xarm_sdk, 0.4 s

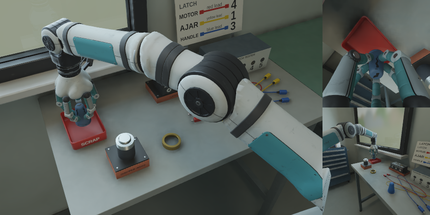R 641 442 94, -1 0 -100, -100 -1 1, 29, tips 0 -23 147, 22 -7 146, 13 18 147, -13 18 147, -21 -7 147. Base. Camera -30 404 702, 69 -22 -69, -31 -95 0
arm.set_servo_cartesian([641.0, 442.2, 93.7, 179.6, 0.1, -89.4])
arm.set_gripper_position(154)
arm.move_thumb(0.0, -22.5, 146.5)
arm.move_index(21.5, -7.0, 146.3)
arm.move_middle(13.4, 17.9, 147.1)
arm.move_ring(-12.8, 18.0, 146.9)
arm.move_little(-21.2, -6.9, 146.8)
base.move(0.0, 0.0, 0.0)

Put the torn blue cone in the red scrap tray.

arm.set_servo_cartesian([640.4, 441.5, 78.8, 179.8, 0.2, -89.4])
arm.set_gripper_position(76)
arm.move_thumb(0.0, -6.9, 138.8)
arm.move_index(0.8, -0.5, 134.7)
arm.move_middle(-1.3, -0.6, 134.6)
arm.move_ring(0.6, -0.5, 134.5)
arm.move_little(0.8, 0.5, 134.3)
base.move(0.0, -0.1, 0.0)
